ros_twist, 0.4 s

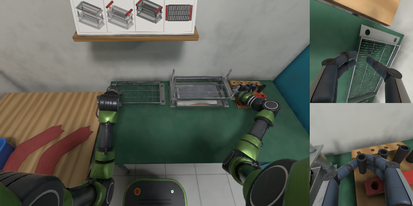R 684 -534 849, 91 -16 -38, -18 -98 0, 15, tips 0 -15 145, 12 16 146, -12 17 146. L 585 213 854, 38 5 -93, 91 14 38, 22, tips 0 20 146, 12 -18 147, -12 -19 146. Base. Head 0 55. Camera 105 -1 1509, 57 0 -82, 0 -100 0

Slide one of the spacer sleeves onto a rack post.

right_twist: {linear: {x: 0.000, y: 0.001, z: 0.058}, angular: {x: 0.00, y: 0.00, z: 0.00}}
right_gripper: {position: 0.000}
right_thumb: {thumb_x: 0.000, thumb_y: 0.000, thumb_z: 0.000}
right_index: {index_x: 0.000, index_y: 0.000, index_z: 0.000}
right_middle: {middle_x: 0.000, middle_y: 0.000, middle_z: 0.000}
left_twist: {linear: {x: 0.000, y: 0.000, z: 0.000}, angular: {x: 0.00, y: 0.00, z: 0.00}}
left_gripper: {position: 0.022}
left_thumb: {thumb_x: 0.000, thumb_y: 0.000, thumb_z: 0.000}
left_index: {index_x: 0.000, index_y: 0.000, index_z: 0.000}
left_middle: {middle_x: 0.000, middle_y: 0.000, middle_z: 0.000}
cmd_vel: {linear: {x: 0.000, y: 0.000}, angular: {z: 0.000}}
head: {pan: 0.00, tilt: 0.00}
